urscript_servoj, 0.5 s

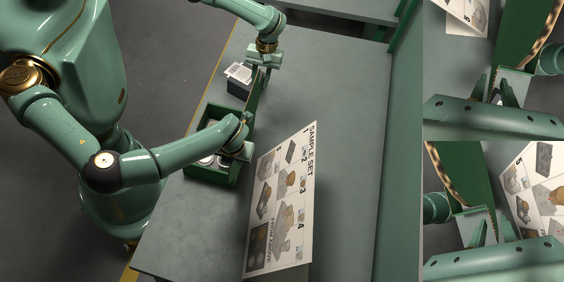R joints 92 39 -95 80 124 -85 -18, 549 -201 232, 4 25 -97, 99 -15 0, 30. L joints 82 16 -75 52 120 -103 -32, 594 109 228, -4 -26 -96, -99 15 0, 30. Torso joints 404. Base. Camera 599 -761 1155, -11 55 -83, 99 17 -2
servoj([1.6012, 0.6894, -1.6635, 1.3985, 2.1675, -1.4879, -0.3116]) # right
rq_move(185) # right
servoj([1.4375, 0.2850, -1.3131, 0.9136, 2.0989, -1.8001, -0.5657]) # left
rq_move(185) # left
set_torso([0.404])
set_base([0.000, 0.000, 0.0000])

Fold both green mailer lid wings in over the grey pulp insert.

servoj([1.6007, 0.6879, -1.6635, 1.3977, 2.1675, -1.4877, -0.3110]) # right
rq_move(254) # right
servoj([1.4389, 0.2824, -1.3129, 0.9083, 2.1002, -1.8019, -0.5671]) # left
rq_move(254) # left
set_base([0.000, 0.000, 0.0001])
